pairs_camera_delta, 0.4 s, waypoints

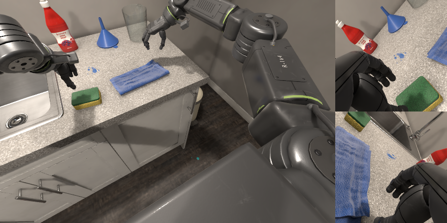R -55 -272 626, -13 53 84, -98 3 -17, 40, tips 13 13 104, 18 65 105, 3 66 105, -10 66 102, -23 68 92. L -282 -96 446, -2 53 84, 29 81 -50, 40, tips 13 -13 104, 18 -66 105, 3 -65 105, -11 -66 102, -23 -68 92. Camera 1352, 0 -58 -81

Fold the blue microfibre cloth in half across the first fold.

R: position x=-6 y=+8 z=+16 rotation rx=-0.1 ry=-7.4 rz=-11.1 grip=-1 thumb thumb_x=+0 thumb_y=+0 thumb_z=+0 index index_x=+0 index_y=+0 index_z=+0 middle middle_x=+0 middle_y=+0 middle_z=+0 ring ring_x=+0 ring_y=+0 ring_z=+0 little little_x=+0 little_y=+0 little_z=+0 | L: position x=+0 y=+0 z=+0 rotation rx=-0.1 ry=+0.0 rz=+0.0 grip=+1 thumb thumb_x=+0 thumb_y=+1 thumb_z=+0 middle middle_x=+0 middle_y=+0 middle_z=+0 little little_x=+0 little_y=+0 little_z=+0
